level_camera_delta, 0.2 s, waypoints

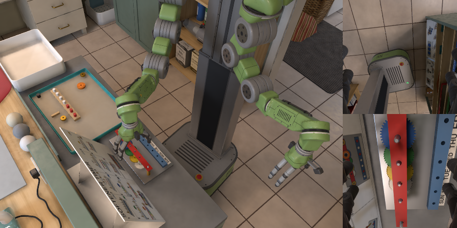R -131 1045 686, -1 100 -1, 79 1 61, 120, tips 19 -68 148, 18 69 148, -18 68 148, -18 -68 148. L 467 1010 562, 0 100 0, -86 0 -51, 126, tips 18 74 147, 18 -74 147, -18 -74 147, -18 74 147. Base. Camera 1135, 2 77 63, 100 -2 0

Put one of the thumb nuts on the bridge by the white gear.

R497499502501499499506t500499499i500502499m500500499r500498499 L500500500500500500500 B500501500
